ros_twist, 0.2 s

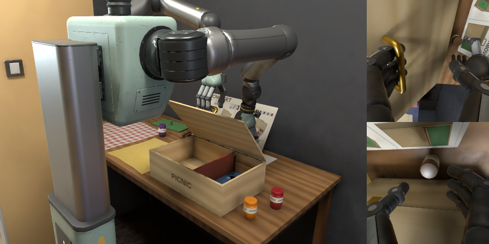R 589 -33 936, -2 16 -99, 2 -99 -16, 62, tips 0 -41 145, 23 39 147, 0 39 147, -23 39 146. L 452 3 1115, 0 0 -100, 100 2 0, 70, tips 0 44 145, 23 -43 147, 0 -43 147, -23 -43 147. Base. Camera -407 -758 1437, 64 70 -32, 74 -68 0

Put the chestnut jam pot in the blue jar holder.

right_twist: {linear: {x: -0.011, y: -0.001, z: -0.033}, angular: {x: 0.01, y: -0.01, z: 0.08}}
right_gripper: {position: 0.062}
right_thumb: {thumb_x: 0.000, thumb_y: 0.000, thumb_z: 0.000}
right_index: {index_x: 0.000, index_y: 0.000, index_z: 0.000}
right_middle: {middle_x: 0.000, middle_y: 0.000, middle_z: 0.000}
right_ring: {ring_x: 0.000, ring_y: 0.000, ring_z: 0.000}
left_twist: {linear: {x: 0.000, y: -0.002, z: 0.000}, angular: {x: 0.00, y: 0.00, z: 0.00}}
left_gripper: {position: 0.070}
left_thumb: {thumb_x: 0.000, thumb_y: 0.000, thumb_z: 0.000}
left_index: {index_x: 0.000, index_y: 0.000, index_z: 0.000}
left_middle: {middle_x: 0.000, middle_y: 0.000, middle_z: 0.000}
left_ring: {ring_x: 0.000, ring_y: 0.000, ring_z: 0.000}
cmd_vel: {linear: {x: 0.000, y: 0.000}, angular: {z: 0.00}}
